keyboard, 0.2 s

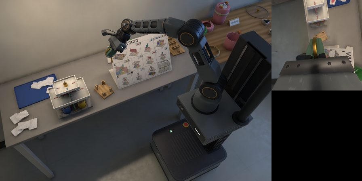R -134 883 895, -60 74 -30, -44 0 90, 7. Base. Camera 1219, 1 81 59, 100 -1 0

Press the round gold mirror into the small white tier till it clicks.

> x7 B 55 0 0.0
